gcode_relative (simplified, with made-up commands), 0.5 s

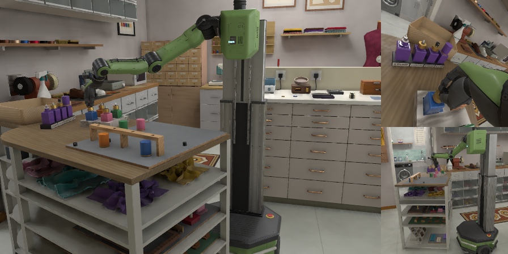R 410 -687 992, 0 -6 -100, -53 -84 5, 0, tips 15 44 122, 26 64 126, 5 51 121, -9 33 67. Base. Camera 1783 332 1260, -92 -32 -24, -33 94 -2

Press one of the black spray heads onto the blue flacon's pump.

G91 G1 X0.9 Y0.0 Z4.4
